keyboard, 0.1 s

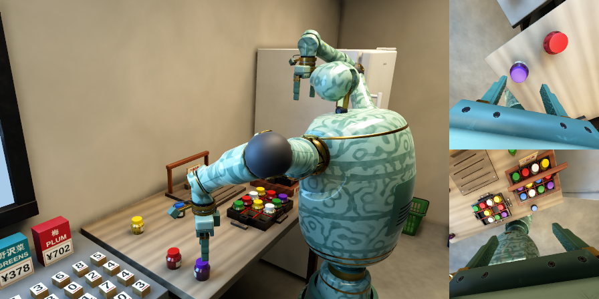R 330 190 1320, 0 100 0, 71 0 70, 110. L -55 555 791, 0 100 0, -14 0 99, 68. Base. Camera 642, 0 31 95, 100 -1 0

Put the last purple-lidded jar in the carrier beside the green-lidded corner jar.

L> a1 f3 s3
